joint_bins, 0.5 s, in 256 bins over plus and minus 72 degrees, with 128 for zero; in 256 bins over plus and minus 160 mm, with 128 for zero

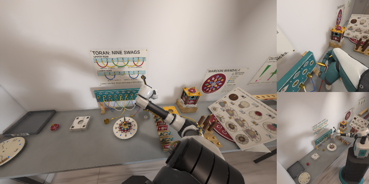R joints 4 51 113 3 -102 134, 423 -561 260, 60 -23 -76, -43 -90 -6, 2, tips 18 34 106, 20 57 108, 6 46 62, -10 43 56, -22 42 51. Torso joints 417. Base. Head -45 35. Camera 55 -68 717, 58 -58 -58, -71 -71 0

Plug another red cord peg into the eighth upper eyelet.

134 125 125 143 127 138 0 128 123 130 127 131 130 128 127 129 128 128 129 128 128 128 128 128 128 128 128 128
